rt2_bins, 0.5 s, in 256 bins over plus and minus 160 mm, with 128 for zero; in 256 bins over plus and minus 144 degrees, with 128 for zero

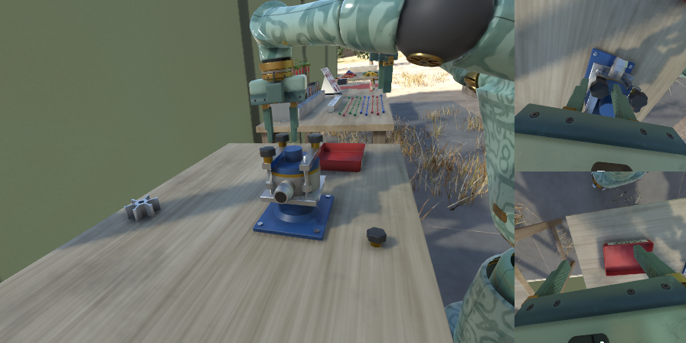R 399 -244 214, 0 0 -100, 0 100 0, 110. L 644 125 165, -1 -1 -100, -100 -2 1, 41. Base. Camera 517 686 309, 30 -88 -36, -95 -28 -11

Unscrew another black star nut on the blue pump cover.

0 128 128 128 128 128 128 0 128 128 128 128 127 93 253 128 128 128
